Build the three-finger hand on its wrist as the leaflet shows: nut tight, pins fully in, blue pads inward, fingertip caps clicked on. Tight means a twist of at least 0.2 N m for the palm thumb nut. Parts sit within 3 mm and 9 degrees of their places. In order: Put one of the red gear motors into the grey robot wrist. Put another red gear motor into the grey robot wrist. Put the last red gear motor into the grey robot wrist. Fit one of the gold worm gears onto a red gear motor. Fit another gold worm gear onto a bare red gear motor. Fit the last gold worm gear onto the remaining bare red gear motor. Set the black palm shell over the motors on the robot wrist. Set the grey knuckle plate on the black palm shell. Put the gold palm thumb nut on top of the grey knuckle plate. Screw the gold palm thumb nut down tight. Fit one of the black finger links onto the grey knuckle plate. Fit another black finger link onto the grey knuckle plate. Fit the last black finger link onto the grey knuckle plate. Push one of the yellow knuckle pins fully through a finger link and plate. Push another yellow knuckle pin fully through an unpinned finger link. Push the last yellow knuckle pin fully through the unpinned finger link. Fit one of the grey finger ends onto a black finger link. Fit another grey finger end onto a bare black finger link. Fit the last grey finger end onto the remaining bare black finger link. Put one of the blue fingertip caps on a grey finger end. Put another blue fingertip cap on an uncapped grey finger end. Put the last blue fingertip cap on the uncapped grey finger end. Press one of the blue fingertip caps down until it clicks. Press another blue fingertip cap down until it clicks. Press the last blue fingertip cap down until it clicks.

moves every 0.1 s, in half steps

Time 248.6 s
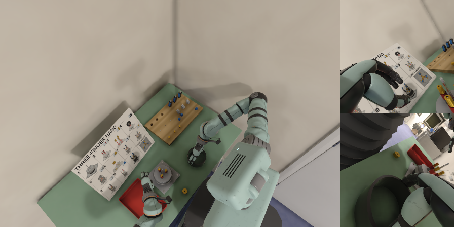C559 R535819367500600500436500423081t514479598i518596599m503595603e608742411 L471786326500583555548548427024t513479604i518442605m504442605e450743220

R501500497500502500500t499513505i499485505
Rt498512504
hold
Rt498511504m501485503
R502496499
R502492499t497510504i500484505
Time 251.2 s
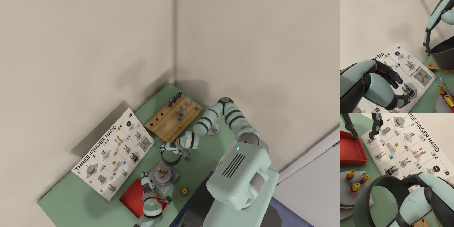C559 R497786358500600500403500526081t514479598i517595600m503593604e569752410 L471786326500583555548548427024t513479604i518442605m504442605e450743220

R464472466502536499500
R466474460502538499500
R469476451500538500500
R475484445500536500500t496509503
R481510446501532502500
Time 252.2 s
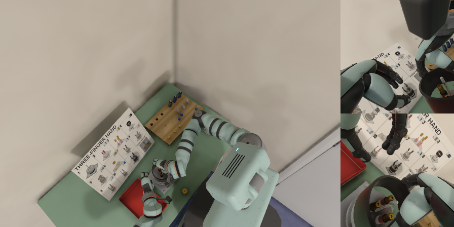C559 R486799340501600500423500564081t513479598i518595600m504594604e537755392 L471786326500583555548549427024t513479604i518442605m504442605e450742220

R503532501
R502518499500500500500
R502508499
R503502501
hold
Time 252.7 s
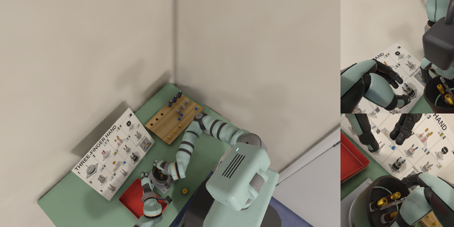C559 R486803340501600500423500564081t513479598i518595600m504594604e538759391 L471786325500583555548549427024t513479604i518442605m504442605e450743220

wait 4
R504498500
hold
R503496501t497509503i499481505m501484502
hold
hold
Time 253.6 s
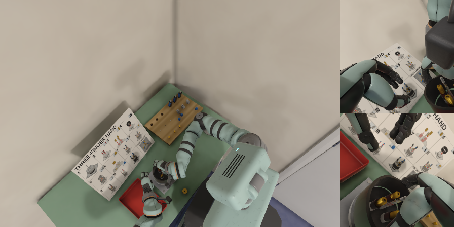C559 R486803341501600500423500564081t513479598i518595600m504594604e539759392 L471786326500583555548549427024t513479604i518442605m504442605e450743220

R503498501501500502500
R501500502
R501502502501500502500
R502502499
R502502499
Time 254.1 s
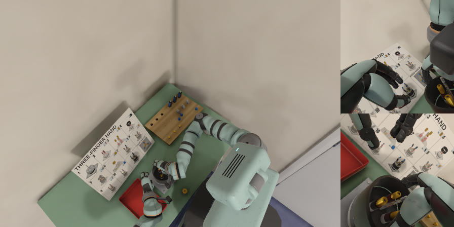C559 R486804341500600501423499564081t513479598i518595600m504594604e539760391 L471786326500583555548549427024t513479604i518442605m504442605e450743220

R503502501
R503502501
R502500499
R503500498
hold
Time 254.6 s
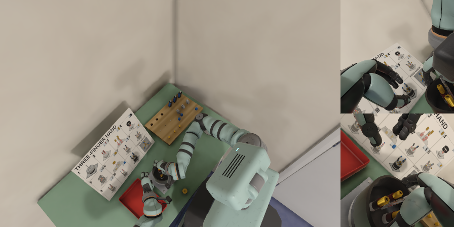C559 R486806341500600501423499564081t513479598i518595600m504594604e539761391 L471786326500583555548549427024t513479604i518442605m504442605e450743220

hold
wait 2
R502500499
R502506499
R503508501
R503506501
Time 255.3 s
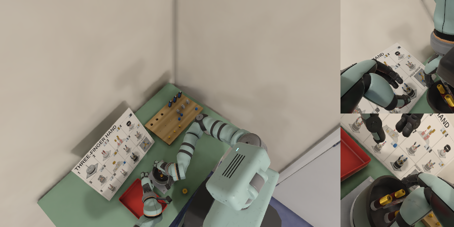C559 R486807341500600501423499564081t513479598i518595600m504594604e540762391 L471786326500583555548549427024t513479604i518442605m504442605e450743220

R503504501
R502504499
hold
R503500501t502507503i499486504m501488501
Rt499502501i500495502m500496501
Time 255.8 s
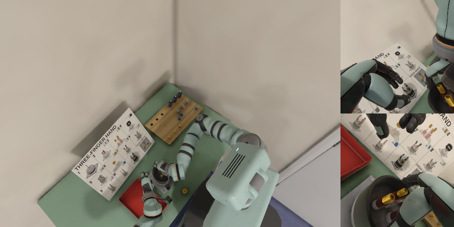C559 R486809341500600501423499564081t514479598i518595600m504594604e540762391 L471786326500583555548549427024t513479604i518442605m504442605e450743220

Rt499500500i500501500m500501500
Rt497499499i500501499m500501499
Rt499498498i500500499m500501499
Rt499497498i500501499m500501499
Rt499495496i500505497m500506496
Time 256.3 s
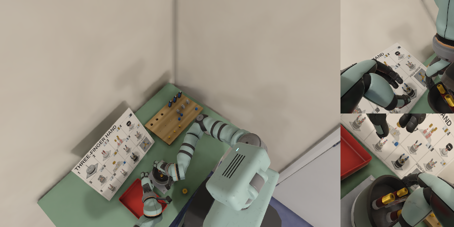C559 R486809341500600501423499564081t514475596i518599598m504597603e540762391 L471786326500583555548549427024t513479604i518442605m504442605e450743220

Rt498493493i499511492m500512490
Ri499508494
Rt500499498i500503497m500505494
Rt501502501m500501498
Rt501502502i500499501
Rm500500501
Rt500501501
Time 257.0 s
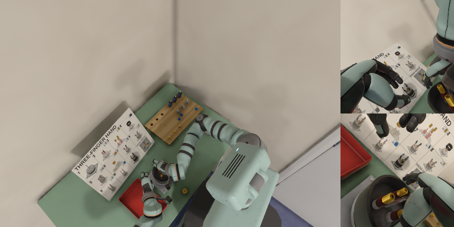C559 R486809341500600501423499564081t513471592i518606593m504608594e540762391 L471786326500583555548549427024t513479604i518442605m504442605e450743220

hold
R502494499
R502486499
R503476501
R503464501
R502456499
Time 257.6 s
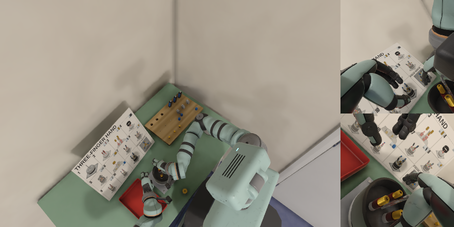C559 R486804341500600501423499564081t513472592i518606593m504607594e539760391 L471786326500583555548549427024t513479604i518442605m504442605e450743220

R502468499
hold
hold
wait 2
Rt500504504i501496504m500497502
Rt500509508i502491508m501492506
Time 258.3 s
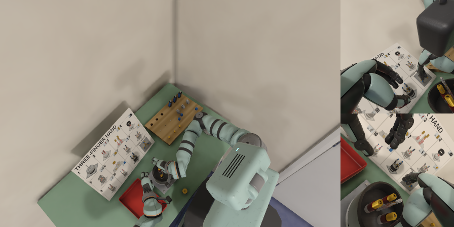C559 R486801341500600501423499564081t513473593i518606594m504607595e538758392 L471786326500583555548549427024t513479604i518442605m504442605e450743220

Rt500514509i502483511m501486509
Rt500514507i501488507m501486509
Ri500491504
Rm501495502
hold
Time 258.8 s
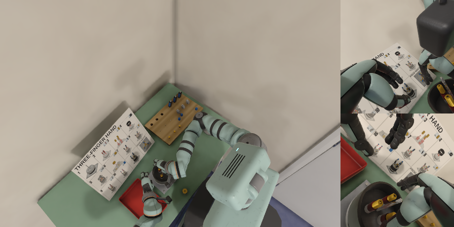C559 R486801341500600501423499564081t513489603i520589604m505590605e538758392 L471786326500583555548549427024t513479604i518442605m504442605e450743220

Rm500499500
hold
R505496504t500510501i500492501m500494500
R506492510t500515501i500486501m500488500
R511490521t500515500i500487500m500488500
R517490534t500512500i500489500m500488500
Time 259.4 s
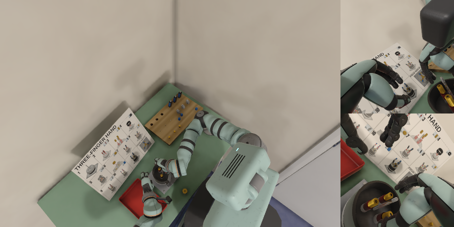C559 R487800343500600501423499564062t513503604i520576605m505579605e540757394 L471786325500583555548549427024t513479604i518442605m504442605e450743220

R523490552t499513500i500488500m500488500
R530492566t499508500i500488500m500488500
R540494579t500506500i500493500m500488500
R549496590500498500500t500504500i500495500m500495500
R554496594m500496500
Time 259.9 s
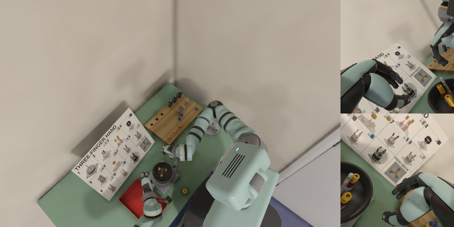C559 R496799363499600501423499564034t513516604i520562605m505562605e560752407 L471786326500583555548549427024t513479604i518442605m504442605e450743220

R559496591t501500500i501500500m500500501
R563498586500500500500t501505499i500497499m500496499e612446532
R568500583500498500500t500501500i500499500m500498500e611438520
R573502579t500506499i500497500m500496499e611436509
R575504576t501513497i499493499m500493498e607434497
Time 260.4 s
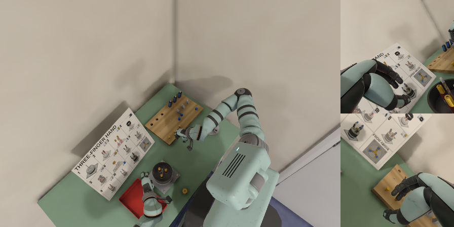C559 R514799387499600501422499563027t513519604i520559605m505559605e592737415 L471786326500583555548548427024t513479604i518442605m504442605e450743220

R579506571t500499500i500501500m500501500e599426488
R583506566500498500500t499495501
R587508561
R587510557
R589514553499500498500
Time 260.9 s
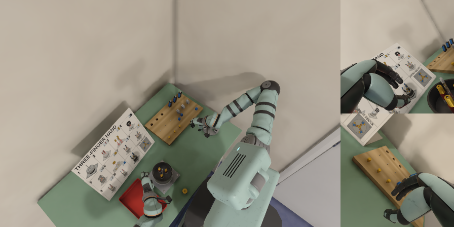C559 R537802406499600501421499562028t513519604i520560605m505560605e615716408 L471786326500583555548549427024t513479604i518442605m504442605e450742220

R591518552
R585524546500498500500
R575528538
R559530527
R538534516
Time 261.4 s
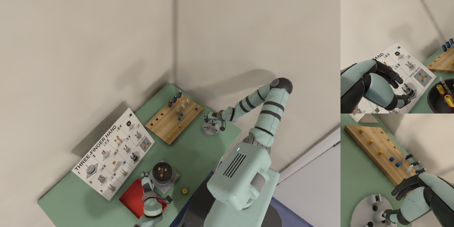C559 R559810418499600500421499561029t513519604i520560605m505560605e621706403 L471786326500583555548548427024t513479604i518442605m504442605e450742220

R520530509
R507520500
R502512499
R501506497
hold
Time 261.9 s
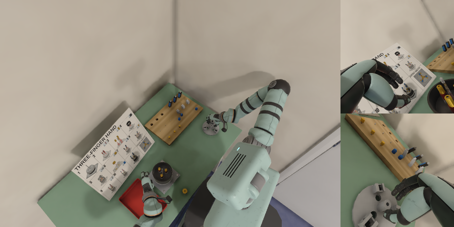C559 R561816419500600500421499561029t513519604i520560605m505560605e621710404 L471786326500583555548548427024t513479604i518442605m504442605e450742220

R501496497500500500500
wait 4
R500496496
hold
hold
hold
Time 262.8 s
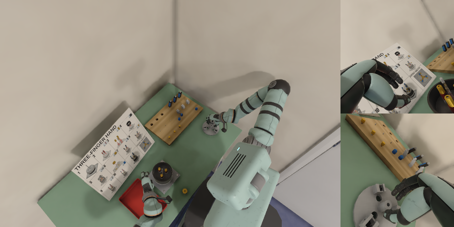C559 R561816419500600500421500561029t513519604i520560605m505560605e621710404 L471786326500583555548548427024t513479604i518442605m504442605e450742220

R502504499
R501512497
R501516497
R502516499t500502500i500498500m500498500
R502512499t500503500i500499500m500499500
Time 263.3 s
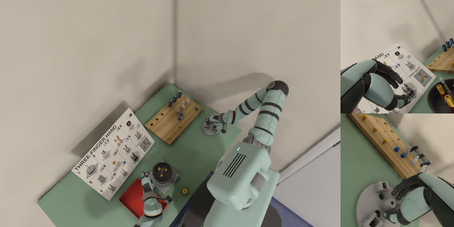C559 R561819419500600500421500561028t513519604i520560605m505560605e620714405 L471786326500583555548548427024t513479604i518442605m504442605e450742220

R501508497t501508499i500497500m500497500
R501504497t500501500i500499500m500500501
Rt500505499i500497499m500497499
Rt500497501i501500500m500499500
Rt500500501i500499501m500497500
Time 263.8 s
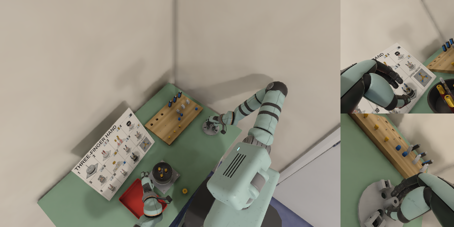C559 R561821419500600500421500561021t513523604i520557605m505557605e620716406 L471786326500583555548548427024t513479604i518442605m504442605e450742220

Rt500502501i500497501m500496501
Rt500505500i500495500m500495500
Rt500506500i500493500m500495500
Rt500505500i500494500m500494500
Rt500500499i500494500m500499500
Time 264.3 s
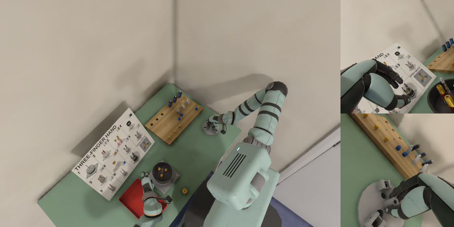C559 R561821419500600500421500561012t513527605i520551606m505551606e620716406 L471786326500583555548548427024t513479604i518442605m504442605e450742220

Rt500506498i499497499m500498499
Rt501512496i499496498m500496497
Rt501514496m500495498
Rt501511497m500496498
Rt501509497
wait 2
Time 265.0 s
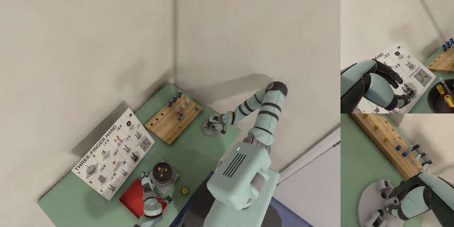C559 R561821419500600500421500561010t513528604i521551606m505551605e620716406 L471786326500583555548548427024t513479604i518442605m504442605e450742220

R501494497
R501490497
R502486499
R499480498
R486472490500498500500
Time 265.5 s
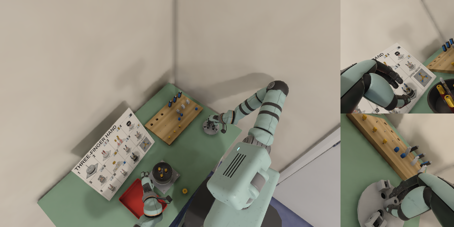C559 R560818419500600500421500561010t513528604i521551606m505551605e620714405 L471786326500583555548548427024t513479604i518442605m504442605e450742220

R472466482500494500500
R454462475500488500500t501510497i498494498m500495498
R438462465500482500500t501512497m499494498
R426460457500476500500t501513496i498493497m499493497
R421460453500472500500
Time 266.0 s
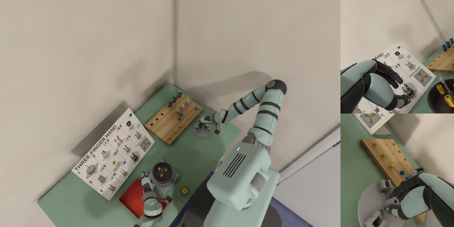C559 R544809410500600500412500547009t513528604i520550605m505551605e618713406 L471786326500583555548548427024t513479604i518442605m504442605e450742220

R420460451500468500500m500494497
R422460447500468500500
R425462443500468500500e456522520
R425464440498466501500
R427464439499466503500
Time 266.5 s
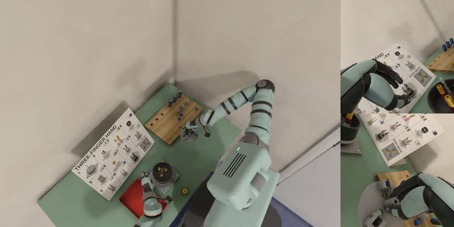C559 R522799395500600500401500517009t513528604i520550605m505551605e609719411 L471786326500583555548548427024t513479604i518442605m504442605e450742220

R431466435501466502500
R433466431500466500500
R436466427498466501500
R439466425498466501500
R444466422500468500500
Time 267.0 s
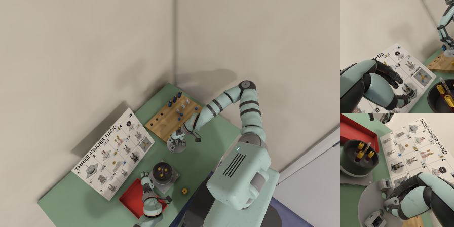C559 R504790375500600500401500484009t513528604i520550605m505551605e590725415 L471786326500583555548548427024t513479604i518442605m504442605e450742220

R448468420500470500500
R450470416498470501500
R455472413499470503500
R460474412499472503500
R467480417498476501500
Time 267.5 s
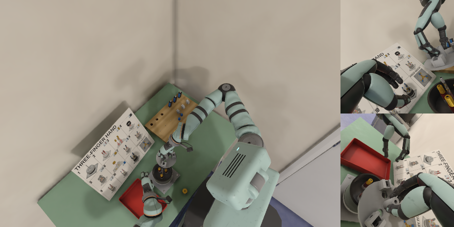C559 R491784352500600500410500457009t513528604i520550605m505551605e566729414 L471786326500583555548548427024t513479604i518442605m504442605e450742220

R473486427500482500500e428502479
R480496442e440504479
R486504459498498501500
R495508480
R501510494
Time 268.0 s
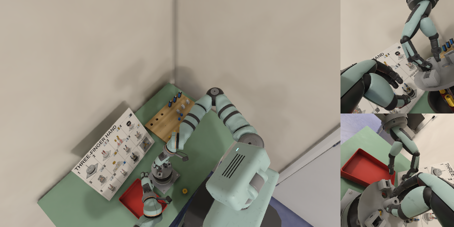C559 R486785340500600500412500452009t513528604i520550605m505551605e553731409 L471786326500583555548549427024t513479604i518442605m504442605e450743220

R503508498
R503504501
hold
hold
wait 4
R504498500
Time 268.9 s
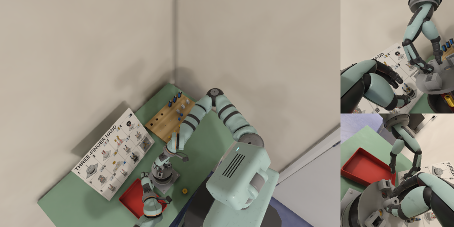C559 R487786340500600500412500452009t513528604i520550605m505551605e553732409 L471786326500583555548549427024t513479604i518442605m504442605e450743220

Rt500513495i499494498
hold
R502496499
hold
R502498499503498501500
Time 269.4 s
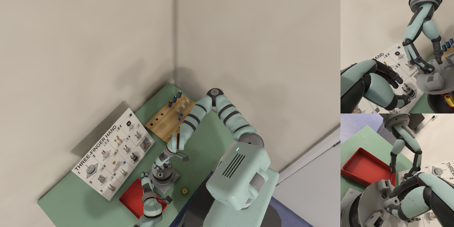C559 R487786340500600500412500452009t512529604i520551605m505551605e553732409 L471786326500583555548549427024t513479604i518442605m504442605e450743220

R502502499504498502500
R502504499504498502500
R503504498504498502500
R503502498
R502502499
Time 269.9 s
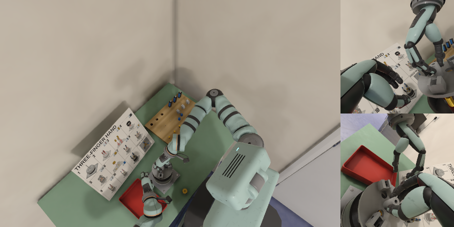C559 R487788340498600503413500450009t512529604i520551605m505551605e553733409 L471786326500583555548549427024t513479604i518442605m504442605e450743220

R502502499
R502502499
hold
R502498499
hold
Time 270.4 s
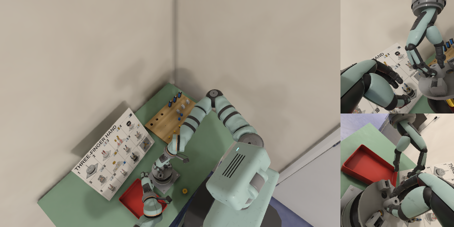C559 R487789340498600503413500450009t512529604i520551605m505551605e553734409 L471786326500583555548549427024t513479604i518442605m504442605e450743220

hold
hold
R502504499499502503500
R504510500498506504500
R504514500
R502514499
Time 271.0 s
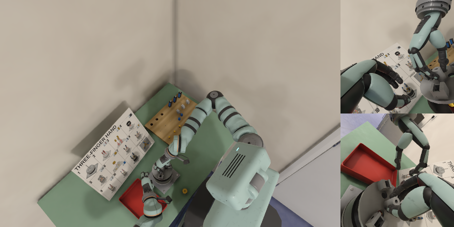C559 R487792340497600502412498453009t512529604i520550605m505551605e554737409 L471786326500583555548549427024t513479604i518442605m504442605e450743220

R502514499
R502512499
R502508499
R503506501
R503504501
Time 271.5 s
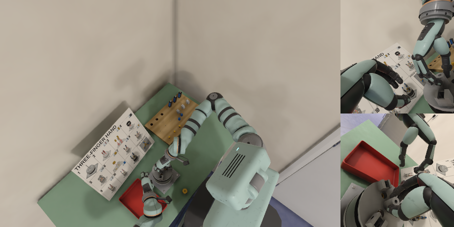C559 R487795340497600502412498453009t512529604i520550605m505551605e554740408 L471786326500583555548549427024t513479604i518442605m504442605e450743220

R502502499
R502502499
R502502499
Rt502512496
R502498499
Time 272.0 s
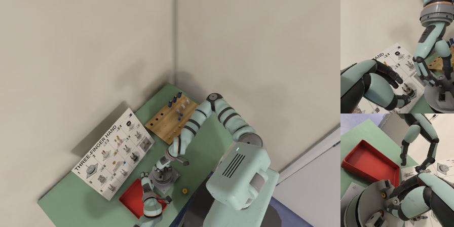C559 R487796340497600502412498453009t512529604i520551605m505551605e554741408 L471786326500583555548548427024t513479604i518442605m504442605e450743220

hold
hold
hold
R503502501500498500500
R503506501
R502508499500498500500
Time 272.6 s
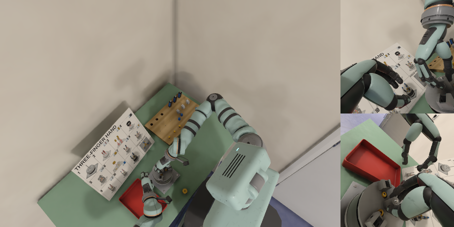C559 R487798340497600502412498452009t513529604i520551605m505551605e554741408 L471786326500583555548549427024t513479604i518442605m504442605e450743220

R502508499
R502504499
R502502499
hold
R502500499t501509497i499495498m500495498
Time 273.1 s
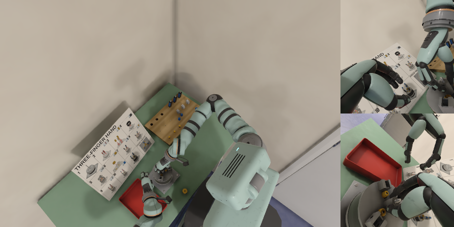C559 R487799340497600501413498451009t513529604i520551605m505551605e554742408 L471786326500583555548549427024t513479604i518442605m504442605e450743220

Rt500503499i500498499m500498499
Rt500499500i500501500m500501500
Rt500499500i500501500
Rt500498500i500502500m500502500
Rt500498500i500503500m500503500
Rt500494500i500506500m500506500
hold
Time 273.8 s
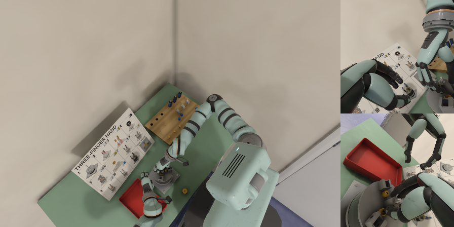C559 R487800340497600501413498452021t512523604i520556605m505556605e554743408 L471786326500583555548549427024t513479604i518442605m504442605e450743220

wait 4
Rm501500500
hold
hold
R502488499 L501496494
R503478498 L500494486499502498500
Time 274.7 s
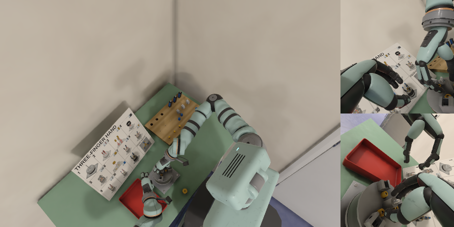C559 R487798340497600502413498452025t512521604i520558605m506558605e554742408 L471786325500583555548548427024t513479604i518442605m504442605e450742220

R503466498 L500494477496504498500
R505458497500498500500 L498492471496506498500
R514466492500494500500 L497492469496506498500
R525480484500488500500t500496500i500503500m500503500 L498492471496506498500
R536498478499478498500t500494500i500506500m500506500 L501494478
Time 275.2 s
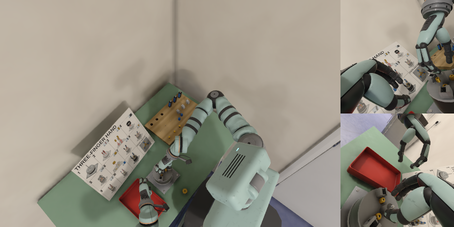C559 R491791338497600501416498445029t512519604i520560605m506560605e554736409 L470784317505585552545545423024t513479604i518442605m504442605e451736211

R543514471499470498500 L502494487497502499500
R545524470499468498500 L501496494
R545528470499466498500
R541530472499464498500
R540532473501462497500
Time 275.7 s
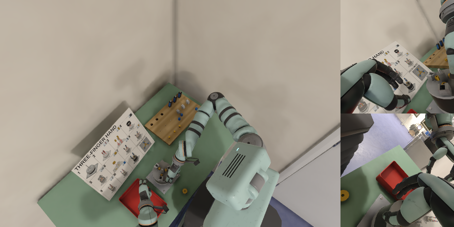C559 R502799330498600500439499421037t512515604i520564605m506564605e555740409 L470784316505586551545544422024t513479604i518442605m504442605e452734210

R541532475501462497500
R541532475500464500500
R538536474500464500500
R538538474501464497500
R535540476501466497500
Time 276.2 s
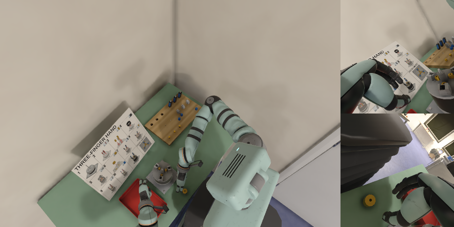C559 R513810323499600500470500405037t512515604i520564605m506564605e552744407 L470784316505586551545544422024t513479604i518442605m504442605e452734210

R531540478499472498500
R525536484500480500500
R516534492502488499500
R508526495
R503516498
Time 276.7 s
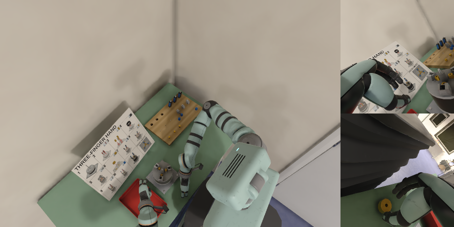C559 R517819320500600500483500401037t512515604i520564605m506564605e550750404 L470784316505586551545544422024t513479604i518442605m504442605e452734210

R502508499
R502504499
hold
hold
hold
R503504501
